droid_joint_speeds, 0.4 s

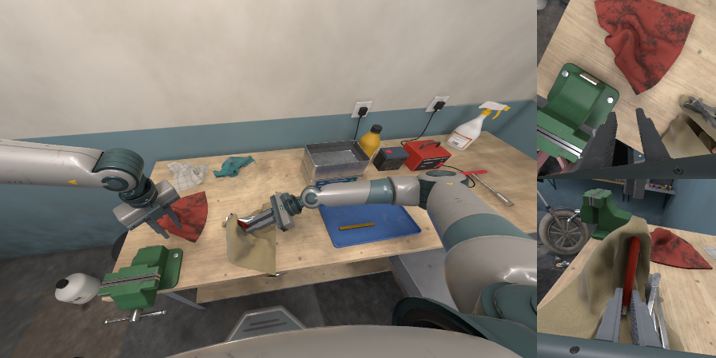R joints 60 43 -97 113 101 -22 -51, 454 15 953, -5 85 -52, 100 6 0, 14. L joints 110 51 -124 137 -95 68 -56, 425 250 1061, 0 0 -100, 65 -76 -1, 32. Torso joints 854. Base. Head -8 48. Camera 134 -11 1577, 66 -9 -75, -14 -99 0

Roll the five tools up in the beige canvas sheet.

[-0.28, -0.02, 0.29, -0.10, 0.36, -0.08, -0.48, 0.94, 0.00, 0.00, 0.00, 0.00, 0.00, 0.00, 0.00, 0.75, 0.000, 0.000, 0.000, 0.000, 0.00, 0.00]
